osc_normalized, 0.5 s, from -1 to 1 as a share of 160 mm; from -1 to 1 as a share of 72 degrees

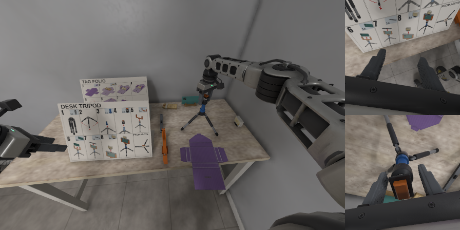R 608 -329 965, 0 0 -100, -37 93 0, 56. L 433 305 1011, 40 -32 -86, -62 -78 0, 60. Base. Head -14 41. Camera 122 -20 1337, 73 -18 -66, -24 -97 0

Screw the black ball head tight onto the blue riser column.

[-0.001, -0.006, 0.016, -0.001, 0.001, 0.541, -0.02, 0.000, 0.000, 0.000, 0.000, 0.000, 0.000, -0.09, 0.000, 0.000, 0.000, 0.000, 0.000]
